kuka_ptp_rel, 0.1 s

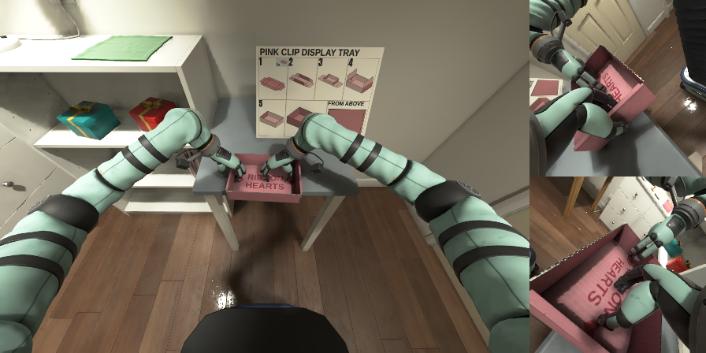R joints 71 39 -50 89 108 -83 -8, 536 -41 816, 0 -7 -100, 6 100 -7, 51, tips 13 7 104, 17 71 105, 3 71 105. L joints 65 44 -40 92 115 -97 -12, 531 108 825, 0 11 -99, 2 99 11, 9, tips 13 -35 103, 21 -56 104, 4 -58 104. Torso joints 162. Base. Head 0 39. Camera 198 0 1267, 61 0 -79, 0 -100 0

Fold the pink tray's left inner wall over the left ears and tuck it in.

R: GRIP(55.0)
L: GRIP(27.9)
L: SET_thumb({thumb_x 0.0, thumb_y 2.7, thumb_z 0.3})
